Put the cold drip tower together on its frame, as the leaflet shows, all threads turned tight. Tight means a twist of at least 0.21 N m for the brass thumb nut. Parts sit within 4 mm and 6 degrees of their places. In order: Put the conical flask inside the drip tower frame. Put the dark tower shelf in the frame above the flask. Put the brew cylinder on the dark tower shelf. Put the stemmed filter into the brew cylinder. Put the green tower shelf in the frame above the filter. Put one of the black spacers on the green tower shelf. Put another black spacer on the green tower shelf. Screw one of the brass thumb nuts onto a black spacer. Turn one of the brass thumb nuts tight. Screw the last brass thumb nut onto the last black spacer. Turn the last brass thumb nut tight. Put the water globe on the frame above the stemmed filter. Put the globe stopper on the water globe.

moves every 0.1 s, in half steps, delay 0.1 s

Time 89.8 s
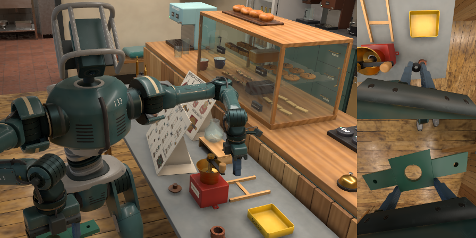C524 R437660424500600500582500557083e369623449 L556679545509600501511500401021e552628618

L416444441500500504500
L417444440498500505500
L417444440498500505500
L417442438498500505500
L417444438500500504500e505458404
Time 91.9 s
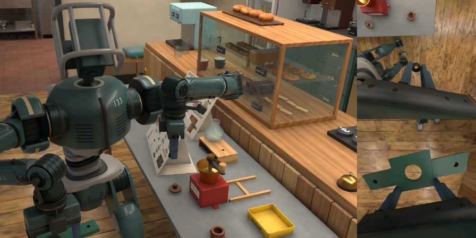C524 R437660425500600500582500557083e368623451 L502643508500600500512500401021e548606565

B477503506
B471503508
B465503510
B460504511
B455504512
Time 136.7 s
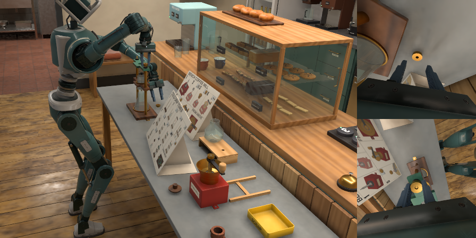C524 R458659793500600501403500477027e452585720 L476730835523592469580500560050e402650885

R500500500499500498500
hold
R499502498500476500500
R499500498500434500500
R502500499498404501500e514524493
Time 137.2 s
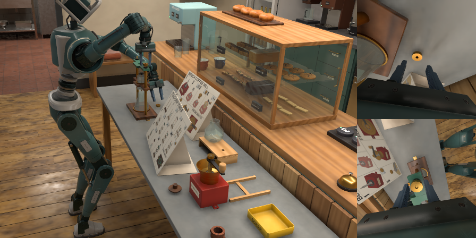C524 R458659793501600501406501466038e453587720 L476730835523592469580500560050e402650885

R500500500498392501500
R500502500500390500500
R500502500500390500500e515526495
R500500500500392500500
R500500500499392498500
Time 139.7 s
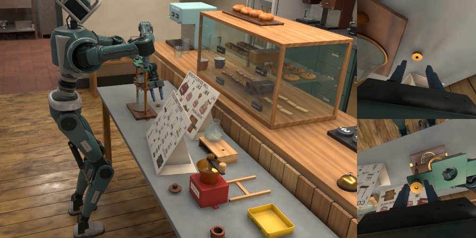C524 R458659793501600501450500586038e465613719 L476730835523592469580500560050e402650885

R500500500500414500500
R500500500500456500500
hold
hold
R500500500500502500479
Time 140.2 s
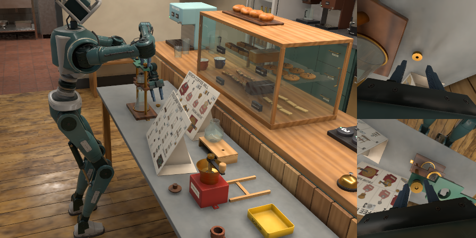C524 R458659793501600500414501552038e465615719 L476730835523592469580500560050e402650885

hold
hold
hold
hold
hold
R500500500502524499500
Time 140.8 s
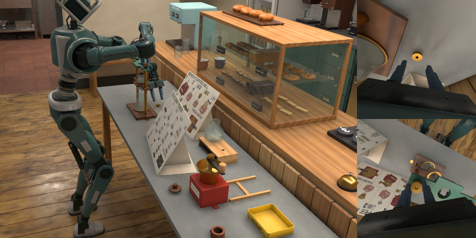C524 R458659793501600500415500552027e465615719 L476730835523592469580500560050e402650885

R500500500502564499500
R500500500500596500500e496484497
R500500500500608500500
R500500500500610500500
R500500500502610499500e495480498
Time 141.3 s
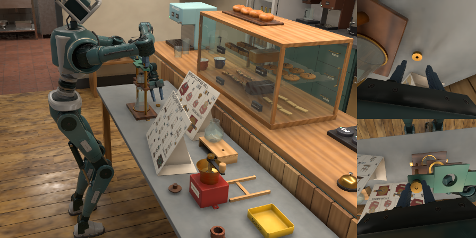C524 R458659793501600500467500595027e464612719 L476730835523592469580500560050e402650885

R500500500502610499500
R500500500500608500500
R500500500500610500500
R500500500502610499500e494480496
R500500500502610499500
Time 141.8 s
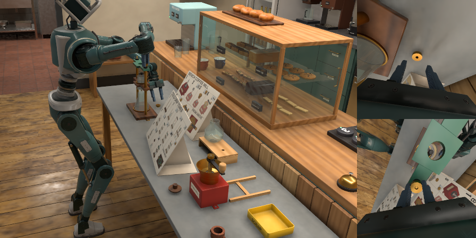C524 R458659793501600500561500579027e463608718 L476730835523592469580500560050e402650885

R500500500502610499500
R500500500502610499500e493482499
R500498500502610499500
R500498500502610499500
R500498500502610499500e492478497
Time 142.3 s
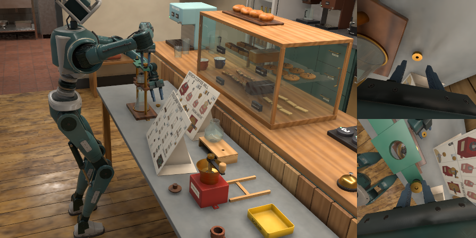C524 R458659793500600500600500493027e462604718 L476730835523592469580500560050e402650885

R501498502502608499500
R501498502501610497500
R501498502502610499500e489476501
R501498502502610499500
R501498502500610500500
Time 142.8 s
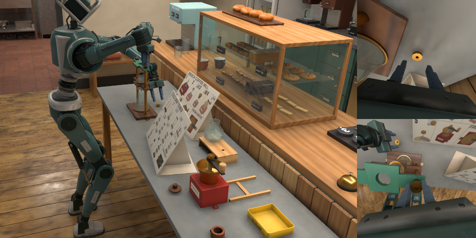C524 R458659793500600500550501413027e459598718 L476730835523592469580500560050e402650885

R501498502502610499500e487476502
R501498502502610499500
R501498502500608500500
R501498502502608499500e485470505
R501498502502610499500
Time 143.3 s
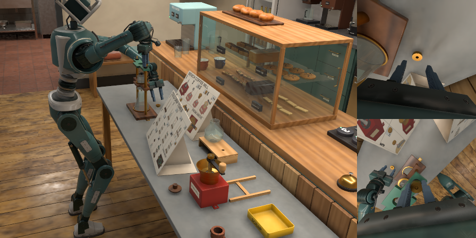C524 R458659793500600501455501410027e456592719 L476730835523592469580500560050e402650885

R501498502502610499500
R501498502502610499500e481470507
R501498502502586499500
R501498502502544499500
hold
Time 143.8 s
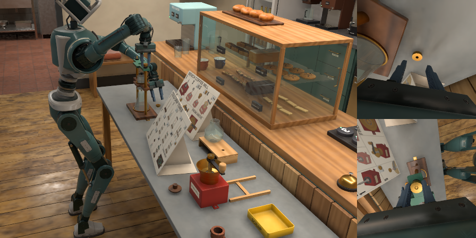C524 R458659793500600501403500476027e453586720 L476730835523592469580500560050e402650885

hold
R501498502502500499511
hold
hold
hold
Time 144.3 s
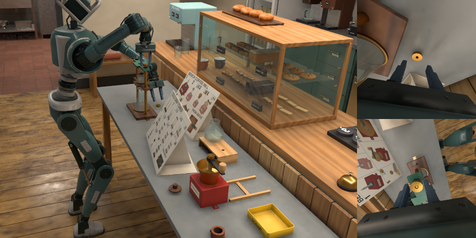C524 R458659793500600501402501479038e453586720 L476730835523592469580500560050e402650885

R499500498499492498500
R499500498499456498500
R500500500498416501500
R500502500498396501500e517528494
R500502500500392500500
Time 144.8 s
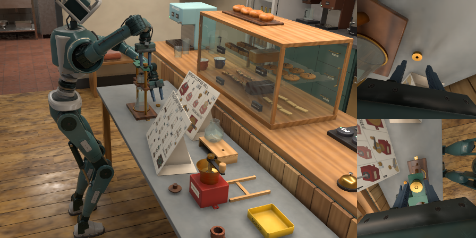C524 R458659793500600501418501442038e455590719 L476730835523592469580500560050e402650885

R500500500500390500500
R500500500498390501500e514524497
R500500500498390501500
R500500500499392498500
R499500498500392500500e510522497
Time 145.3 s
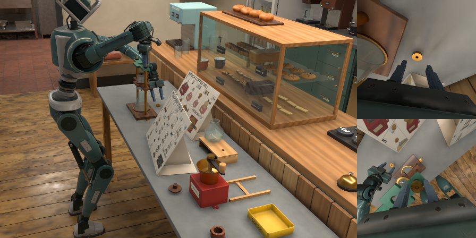C524 R458659793500600501503501400038e459597718 L476730835523592469580500560050e402650885

R499500498500390500500
R500500500500390500500
R500502500497392499500e508518503
R500502500497392499500
R500500500500390500500
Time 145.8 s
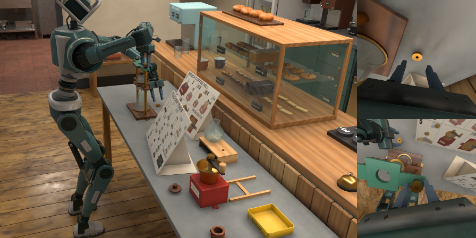C524 R458659793500600500585500447038e461602718 L476730835523592469580500560050e402650885

R500500500500392500500e506518499
R502500499500392500500
R500500500498392501500
R500500500498390501500e505514502
R500500500499390498500
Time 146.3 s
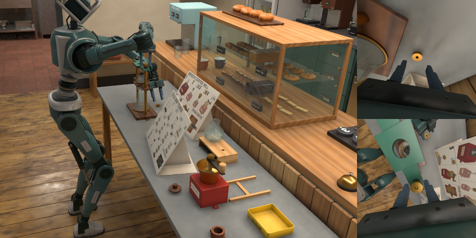C524 R458659793500600500591500541038e463607718 L476730835523592469580500560050e402650885

R500500500500390500500
R500502500500392500500e504516500
R501500502500392500500
R500500500500390500500
R500500500500390500500e504514498
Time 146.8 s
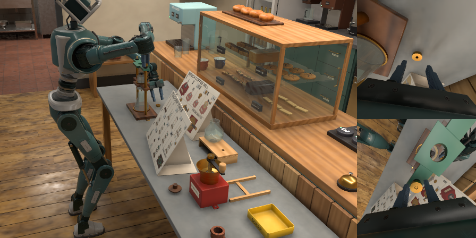C524 R458659793501600500517500599038e464611719 L476730835523592469580500560050e402650885

R500502500500392500500
R500500500499390498500
R498500501500390500500e504514503
R500500500500398500500
R500500500500436500500
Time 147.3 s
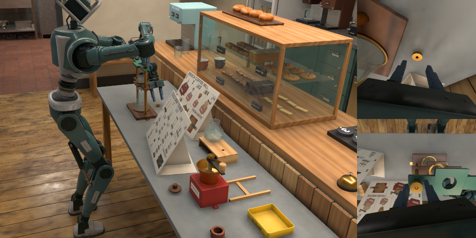C524 R458659793501600501428500569038e465615719 L476730835523592469580500560050e402650885

R500500500500474500500
hold
R500500500500500500479
hold
hold
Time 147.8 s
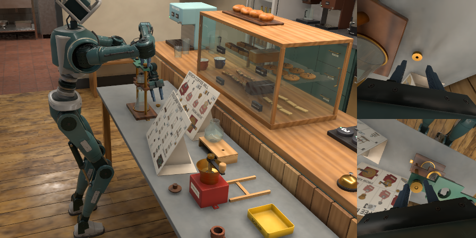C524 R458659793501600501415500553028e465615719 L476730835523592469580500560050e402650885

hold
R500500500500508500500
R500500500500544500500
R500500500500584500500e497486499
R500500500500604500500
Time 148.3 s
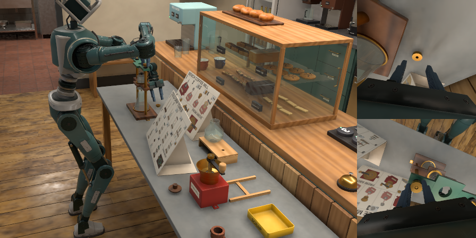C524 R458659793501600501428500569027e465614719 L476730835523592469580500560050e402650885

R500500500500608500500
R500500500500610500500e495480498
R500500500500610500500
R500500500502608499500
R500500500502610499500
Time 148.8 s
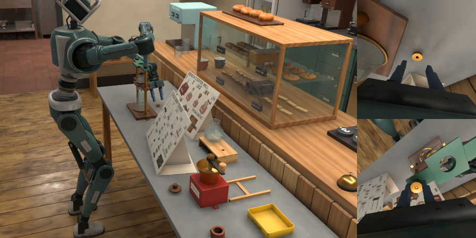C524 R458659793501600500517500599027e464610719 L476730835523592469580500560050e402650885

R500500500502610499500e495482498
R500500500502610499500
R500500500502610499500
R500500500502610499500e493480499
R500500500502610499500
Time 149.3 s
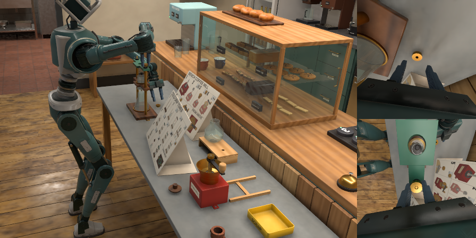C524 R458659793500600500591500541027e463606718 L476730835523592469580500560050e402650885

R501500502502610499500
R501500502502608499500e493480499
R501500502501608497500
R501500502501608497500
R501500502502610499500e490478498
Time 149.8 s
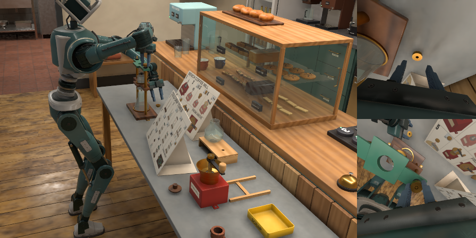C524 R458659793500600500585500447027e461601718 L476730835523592469580500560050e402650885

R501500502502610499500
R501500502502610499500
R501500502502610499500e489476501
R501500502502610499500
R501500502501610497500
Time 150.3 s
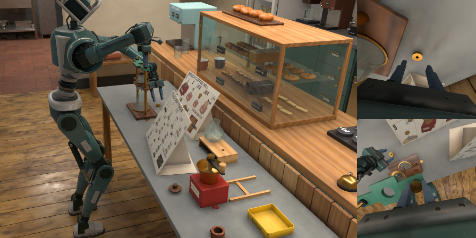C524 R458659793499600501503501400027e458595718 L476730835523592469580500560050e402650885

R501500502501608497500e486474503
R501500502502608499500
R501500502502610499500e484472503
R501500502502610499500
R501500502502602499500
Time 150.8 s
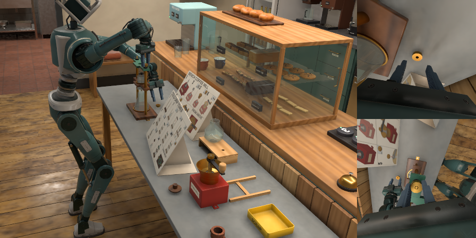C524 R458659793500600501418500442027e455589720 L476730835523592469580500560050e402650885

R501498502502566499500e487480504
hold
hold
hold
R501498502502500499511
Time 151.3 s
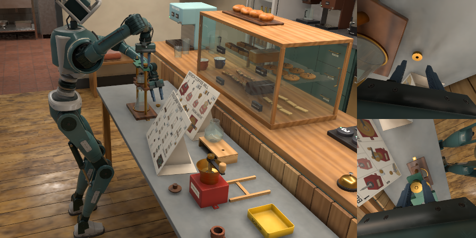C524 R458660793500600501403500478027e453586720 L476730835523592469580500560050e402650885

hold
hold
hold
R499502498499476498500
R499502498499434498500
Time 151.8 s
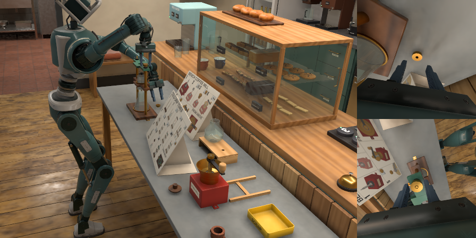C524 R458659793501600501404501472038e453587720 L476730835523592469580500560050e402650885

R500502500498404501500
R502500499498392501500e515526495
R500500500500390500500
R500500500500390500500
R500500500498392501500e513524498
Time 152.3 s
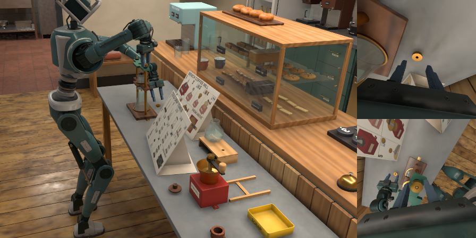C524 R458659793500600501465501406038e457594718 L476730835523592469580500560050e402650885

R502500499498392501500
R500500500500390500500
R500502500500390500500e510520497
R500502500499390498500
R498500501499390498500
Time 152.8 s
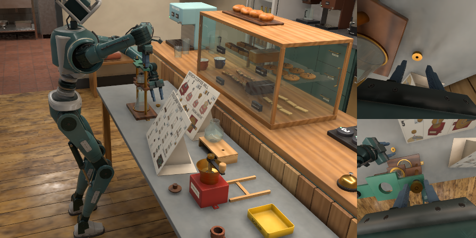C524 R458659793500600501558500418038e460599718 L476730835523592469580500560050e402650885

R498500501500390500500e509520500
R499500498498390501500
R501500497498392501500
R500500500500392500500e505518502 L500500500
R501500502500392500500
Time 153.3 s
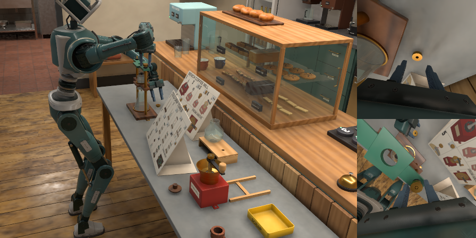C524 R458659793500600500600500503038e462605718 L476730835523592469580500560050e402650885

R500500500499390498500
R500500500500390500500e505514502
R500502500500390500500
R500500500500390500500
R500500500499390498500e504514503
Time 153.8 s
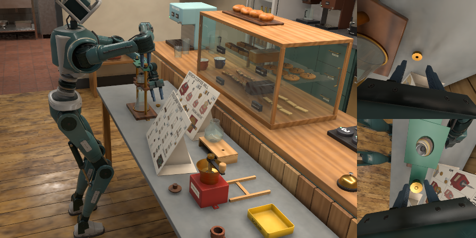C524 R458659793501600500553499585038e464610718 L476730835523592469580500560050e402650885

R500500500499392498500
R500500500500392500500
R500500500498392501500e504514503
R500500500498390501500
R498500501500390500500
